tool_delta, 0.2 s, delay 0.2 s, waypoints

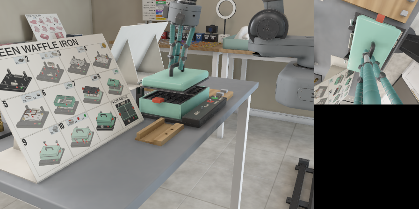R 64 195 1051, -14 99 7, 85 8 52, 22. Base. Camera 355, 0 31 95, 100 0 0

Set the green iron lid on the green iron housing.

R496503518500500500489 B500499500
